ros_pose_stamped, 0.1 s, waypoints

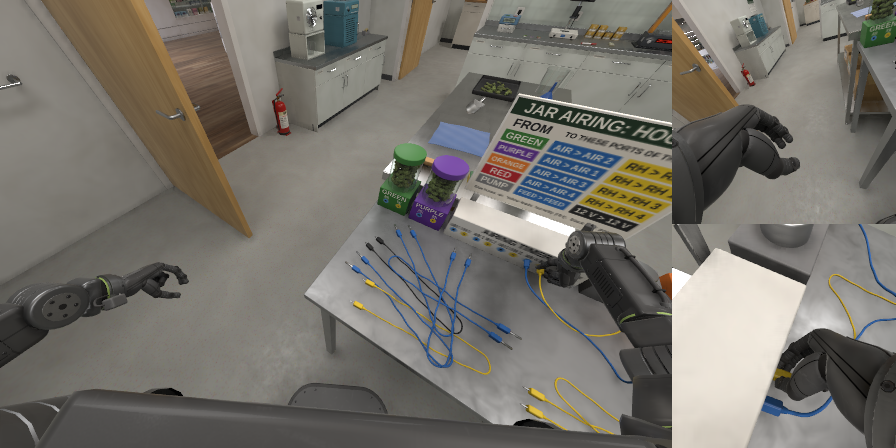R 499 -597 46, 53 19 -83, -52 -69 -49, 7, tips 8 31 103, 19 50 105, 5 51 104, -9 36 47, -18 35 43. L 328 400 142, 4 -37 -93, -100 -9 -1, 21, tips 13 -22 105, 20 -56 106, 5 -56 105, -8 -34 56, -18 -33 50. Base. Head 4 50. Camera 124 7 653, 64 4 -76, 7 -100 0
right_pose: {position: {x: 0.4993, y: -0.5974, z: 0.0459}, orientation: {x: -0.893, y: 0.341, z: -0.223, w: 0.191}}
right_gripper: {position: 0.0068}
right_thumb: {thumb_x: 0.0079, thumb_y: 0.0309, thumb_z: 0.1028}
right_index: {index_x: 0.0187, index_y: 0.0495, index_z: 0.1047}
right_middle: {middle_x: 0.0055, middle_y: 0.0511, middle_z: 0.1044}
right_ring: {ring_x: -0.0085, ring_y: 0.0359, ring_z: 0.0468}
right_little: {little_x: -0.0183, little_y: 0.0351, little_z: 0.0426}
left_pose: {position: {x: 0.3281, y: 0.3995, z: 0.1417}, orientation: {x: 0.724, y: -0.663, z: 0.144, w: 0.126}}
left_gripper: {position: 0.0209}
left_thumb: {thumb_x: 0.0129, thumb_y: -0.0223, thumb_z: 0.1047}
left_index: {index_x: 0.0196, index_y: -0.0556, index_z: 0.1056}
left_middle: {middle_x: 0.0053, middle_y: -0.0560, middle_z: 0.1054}
left_ring: {ring_x: -0.0085, ring_y: -0.0337, ring_z: 0.0557}
left_little: {little_x: -0.0182, little_y: -0.0326, little_z: 0.0503}
base: {forward: 0.0000, left: 0.0000, turn_left: 0.000}
head: {pan: 0.068, tilt: 0.873}

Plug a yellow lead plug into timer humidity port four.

right_pose: {position: {x: 0.5001, y: -0.5979, z: 0.0463}, orientation: {x: -0.893, y: 0.338, z: -0.228, w: 0.192}}
right_gripper: {position: 0.0000}
right_thumb: {thumb_x: 0.0079, thumb_y: 0.0298, thumb_z: 0.1028}
right_index: {index_x: 0.0185, index_y: 0.0507, index_z: 0.1049}
right_middle: {middle_x: 0.0056, middle_y: 0.0523, middle_z: 0.1045}
right_ring: {ring_x: -0.0090, ring_y: 0.0354, ring_z: 0.0473}
right_little: {little_x: -0.0177, little_y: 0.0343, little_z: 0.0434}
left_pose: {position: {x: 0.3298, y: 0.3990, z: 0.1413}, orientation: {x: 0.724, y: -0.663, z: 0.143, w: 0.127}}
left_gripper: {position: 0.0213}
left_thumb: {thumb_x: 0.0130, thumb_y: -0.0221, thumb_z: 0.1047}
left_index: {index_x: 0.0196, index_y: -0.0558, index_z: 0.1057}
left_middle: {middle_x: 0.0052, middle_y: -0.0555, middle_z: 0.1052}
left_ring: {ring_x: -0.0085, ring_y: -0.0329, ring_z: 0.0555}
left_little: {little_x: -0.0171, little_y: -0.0326, little_z: 0.0504}
base: {forward: 0.0001, left: 0.0001, turn_left: 0.001}
